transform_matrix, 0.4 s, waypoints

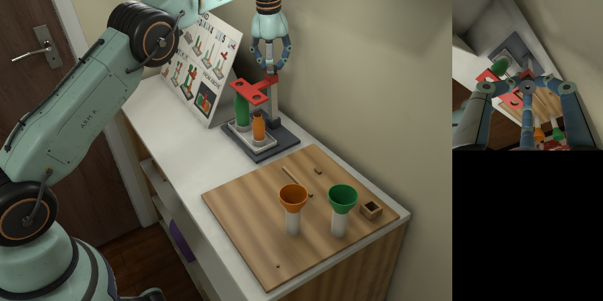R 617 170 211, -1 -1 -100, 40 -92 1, 27, tips 0 -21 146, 18 11 147, -19 11 147. Base. Camera 115 -603 714, 31 70 -65, 87 -48 -11
matrix: 0.918 0.396 -0.006 0.617 0.396 -0.918 -0.011 0.170 -0.010 0.008 -1.000 0.211; gripper: 0.027; thumb: 0.000 -0.021 0.146; index: 0.018 0.011 0.147; middle: -0.019 0.011 0.147
base: 0.000 0.000 0.000

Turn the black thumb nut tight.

matrix: 0.916 0.401 -0.006 0.617 0.401 -0.916 -0.010 0.171 -0.009 0.007 -1.000 0.211; gripper: 0.033; thumb: 0.000 -0.024 0.146; index: 0.021 0.012 0.147; middle: -0.022 0.011 0.147
